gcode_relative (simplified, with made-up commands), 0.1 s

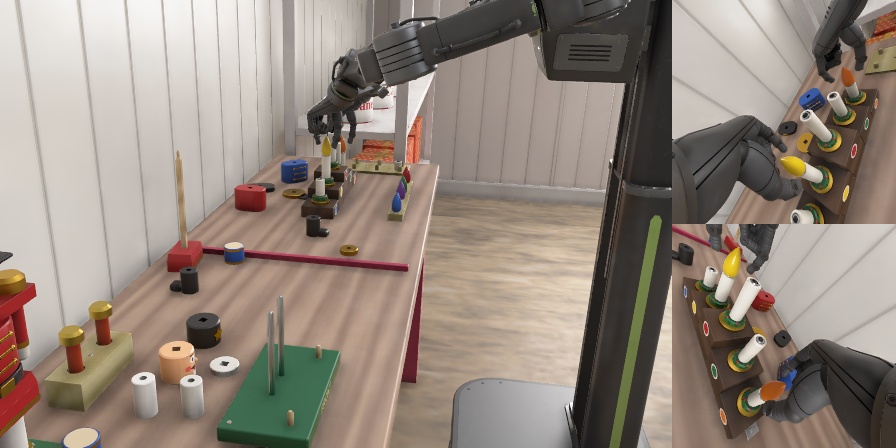R 565 -331 117, 0 0 -100, 87 50 0, 24, tips 14 14 105, 12 65 106, 5 37 62, -8 34 55, -18 33 50. L 562 -135 157, 0 0 -100, -87 50 -1, 25, tips 10 -14 104, 13 -65 106, 5 -37 62, -8 -34 55, -18 -33 50. Base. Camera 250 1355 507, 18 -92 -34, -98 -19 1

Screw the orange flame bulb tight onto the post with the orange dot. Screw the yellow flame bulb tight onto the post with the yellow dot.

T1 G91 G1 X0.0 Y0.0 Z0.0 A0.0 B0.0 C0.0 S24.2
T2 G91 G1 X0.0 Y0.0 Z0.0 A0.0 B0.0 C0.0 S24.8
